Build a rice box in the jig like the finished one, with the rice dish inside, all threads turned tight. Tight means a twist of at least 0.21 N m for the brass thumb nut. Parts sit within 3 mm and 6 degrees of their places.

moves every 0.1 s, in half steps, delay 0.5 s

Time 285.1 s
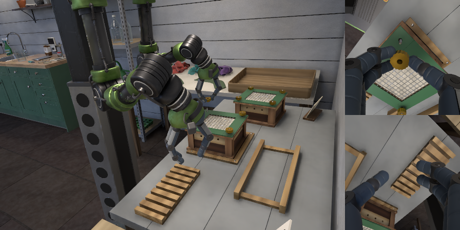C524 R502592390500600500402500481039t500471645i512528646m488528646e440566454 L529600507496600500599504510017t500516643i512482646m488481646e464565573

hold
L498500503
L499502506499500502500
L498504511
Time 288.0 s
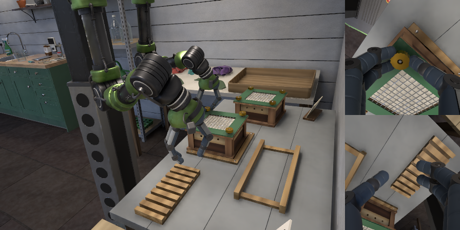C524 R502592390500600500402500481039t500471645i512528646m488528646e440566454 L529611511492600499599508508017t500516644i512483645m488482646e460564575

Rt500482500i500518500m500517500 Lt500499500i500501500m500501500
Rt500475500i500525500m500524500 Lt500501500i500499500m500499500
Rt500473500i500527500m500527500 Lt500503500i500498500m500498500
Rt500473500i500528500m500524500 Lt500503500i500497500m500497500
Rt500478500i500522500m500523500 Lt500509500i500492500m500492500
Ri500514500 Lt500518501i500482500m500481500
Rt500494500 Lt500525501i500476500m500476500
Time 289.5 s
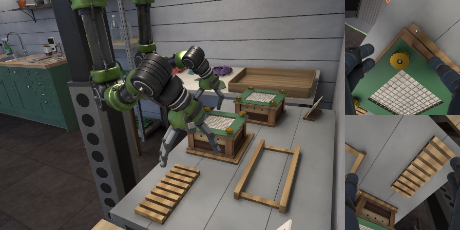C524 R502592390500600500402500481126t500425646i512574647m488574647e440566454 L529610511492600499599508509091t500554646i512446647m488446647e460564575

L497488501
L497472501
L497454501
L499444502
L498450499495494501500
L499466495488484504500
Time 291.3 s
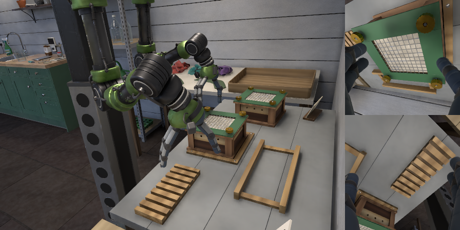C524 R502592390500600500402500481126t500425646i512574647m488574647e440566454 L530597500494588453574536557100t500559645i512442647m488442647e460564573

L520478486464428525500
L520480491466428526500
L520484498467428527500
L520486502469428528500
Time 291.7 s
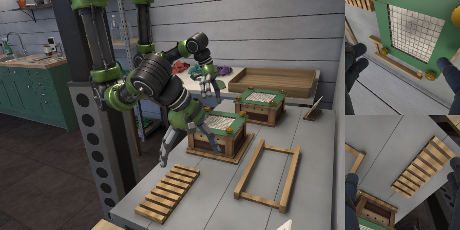C524 R502592390500600500402500481126t500425646i512574647m488574647e440566454 L534592494508575434541557571100t500559645i512442647m488442647e459564573

L518490509472428530500
L516494512474428531500
R502498513500496500500 L514498515476428532500
R510500534500492500500 L511502521478426533500
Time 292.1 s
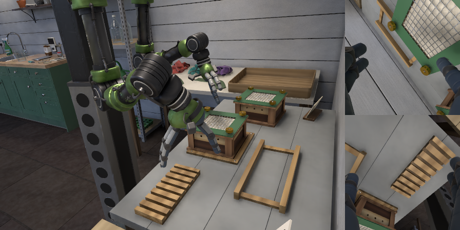C524 R502592390500600500402500481126t500425646i512574647m488574647e440566454 L538589492528563428501575566100t500559645i512442647m488442647e458564573

R521500566500484500500 L509506524478426536500
R532502599500476500500 L506510529480428537500
R539502622500470500500 L501514533482428538500
R542504635500466500500 L497518536485428540500
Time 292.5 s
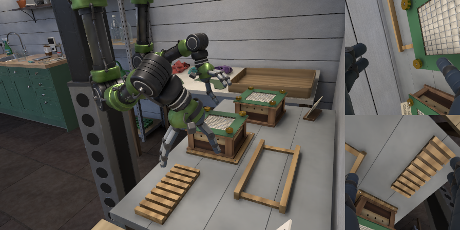C524 R502592390500600500402500481126t500425646i512574647m488574647e440566454 L541588493547559434462580546100t500559645i512442647m488442647e457564574

R545504642501464498500 L494520536487428541500
R547504643501462498500 L490522536487430541500
R546504645501462498500 L487522537489430542500
R547504643501462498500 L484524537490430543500
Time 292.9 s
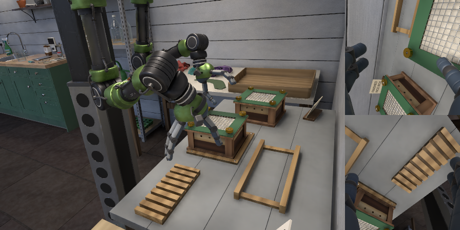C524 R507592404500600500405500469126t500425646i512574647m488574647e436566459 L543589498559564450432572513100t500559645i512442647m488442647e456564574

R548504646501464498500 L480524537492430544500
R549504644503464499500 L478522536492430544500
R549504644503464499500 L475520534494430545500
R548504646503462499500 L473520533494430545500
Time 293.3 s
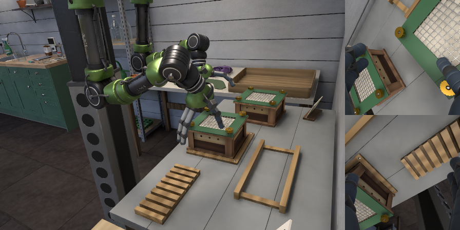C524 R515593428500600500414499449126t500425646i512574647m488574647e430565462 L542593504558575470419553476100t500559645i512442647m488442647e456564573

R548504641501464498500 L472518530495430546500
R543506634501466498500 L472516527495430546500
R537516616503470499500 L473512526494432545500
R530534590503476499500 L473508521494436545500
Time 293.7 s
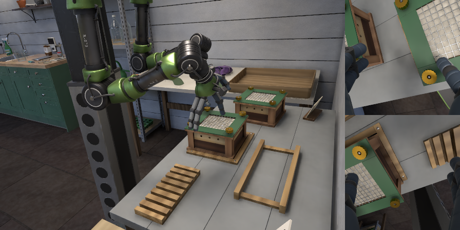C524 R524594452500600499427499432126t500425646i512574647m488574647e431565459 L539598511545588488425531441100t500559645i512442647m488442647e456564572

R519550561503484499500 L477504519494444541500
R512558535 L481502512495456532500
R504550516 L488508509497470521500
R499530506501498498500 L493520503498484511500
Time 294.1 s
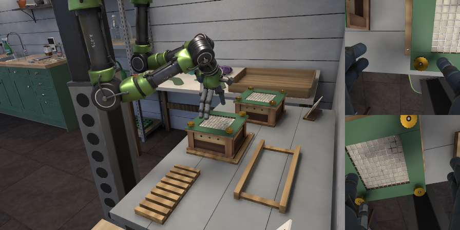C524 R532595475500600499442499419126t500425646i512574647m488574647e439566457 L534601516522598499450511414100t500559645i512442647m488442647e456564570

L495526501
R497502501
hold
hold
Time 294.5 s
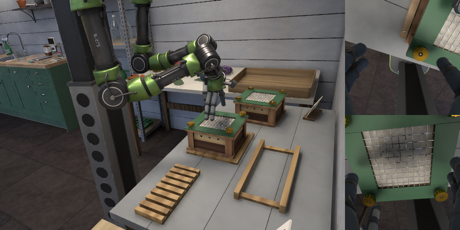C524 R535604483500600500448500415126t500425646i512574647m488574647e441566458 L530602519502600500475500403100t500559645i512442647m488442647e456564569

hold
R498514499 L497510501
R498526499 L496520500503498499500
R497536501 L496528500
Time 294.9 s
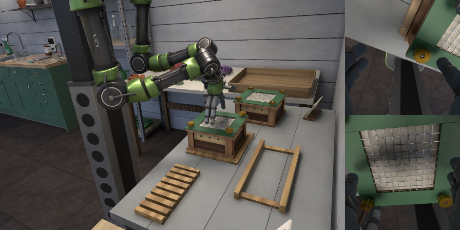C524 R534606483500600500448500414126t500425646i512574647m488574647e441566458 L530605519500600499478499403100t500559645i512442647m488442647e456564569

R499538502 L497528498
R497536501 L498520499
R498532499 L498512503
R498526499i500499500m500499500 L491502515
L485500528
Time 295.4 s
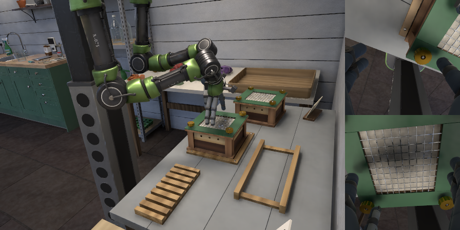C524 R535609483500600500448500414126t500425646i512574647m488574647e440566458 L530607519500600500478500402100t500559645i512442647m488442647e455564569

L482500534
Ri500497501m500497501 L487500534
L495500532
L505498531t500496501
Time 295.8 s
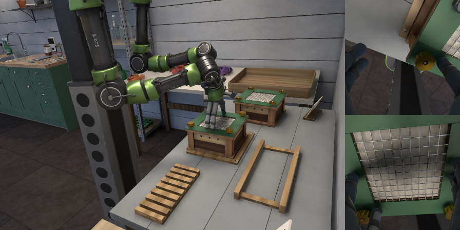C524 R535612483500600500448500414126t500425646i512575646m488575646e440565458 L530611519500600501478501402100t500559645i512442647m488442647e455564570

Ri500496502m500496502 L513500529
L523500523500500500500t500496501
L530500516t500497500
Ri500495502m500495503 L536498506
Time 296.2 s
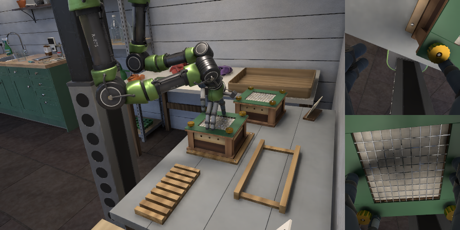C524 R535612484501600500448500414126t500425646i512576646m488576646e441566458 L526611524500600500478500402103t500562645i512442647m488442647e449563570

L540498496
Rt500500499 L539500486t500502500
Ri500494502m500494502 L530500478
L523500470t500505500
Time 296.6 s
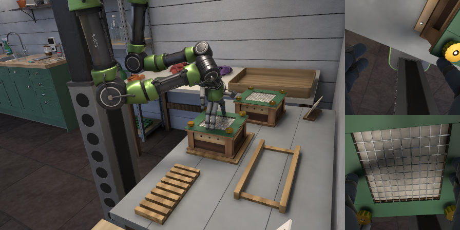C524 R535612484501600500448500414126t500425646i512576646m488576646e441566458 L528611529500600500478500403099t500558646i512442647m488442647e450563568

Rm500493502 L512500465t500506499
Rt500500501 L501500463t500509499
Ri500493503m500492503 L488500465t500511498
L476500469t500513498
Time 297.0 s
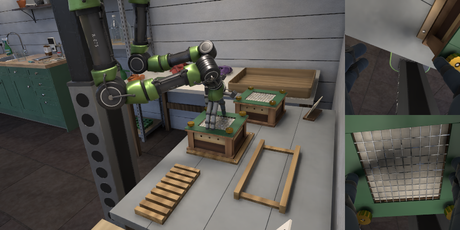C524 R535612484501600500448500414126t500425645i512576646m488576646e441566458 L533611529500600500478500403095t500554646i512442647m488442647e455564567

Ri500492503 L467500478t500514497
Rm500491503 L458502489
Ri500492503m500491503 L461500502
R497524498 L468500511t500500499
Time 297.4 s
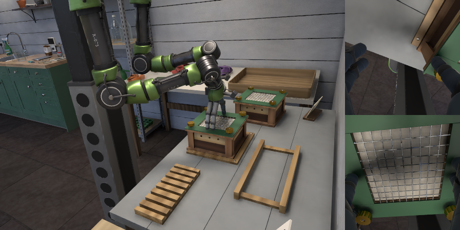C524 R535613484500600499448500414126t500425645i512576646m488576646e441566458 L536611525500600501479501402092t500552647i512442647m488442647e458565567

Rm500492504 L478500517t500497501
Ri500493503 L484502523t500494502
L493502526t500494502
Rt500502501m500491503 L501500529t500494501
